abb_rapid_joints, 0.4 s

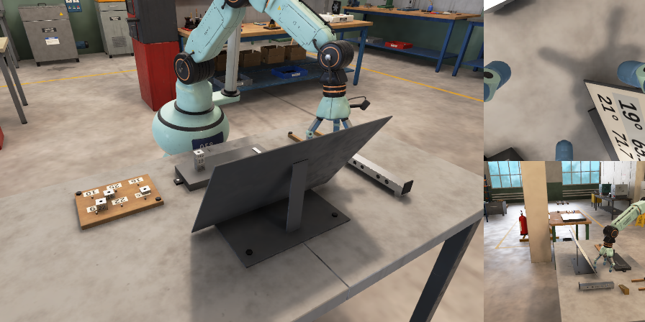R joints -13 30 83 -7 50 76, 573 122 978, 16 -2 -99, 50 -86 10, 99, tips 0 -58 146, 50 29 147, -50 29 147. Torso joints 261. Base. Camera 1085 -549 1400, -71 49 -50, 57 82 0
MoveAbsJ [-13.4,30.0,83.1,-7.0,50.0,76.3], vmax, fine, tool0;
g_MoveTo 99.3;
Set_thumb [0.0,-57.8,146.3];
Set_index [49.8,28.6,146.7];
Set_middle [-50.0,28.8,146.7];
Set_torso [260.8];
Set_base [0.0,0.0,0.0];

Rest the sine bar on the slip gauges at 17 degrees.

MoveAbsJ [-19.8,40.5,65.2,-10.1,55.1,112.5], vmax, fine, tool0;
g_MoveTo 99.6;
Set_thumb [0.0,-57.1,146.1];
Set_index [49.7,28.7,146.5];
Set_middle [-50.3,29.0,146.7];
Set_base [0.0,-0.2,0.0];
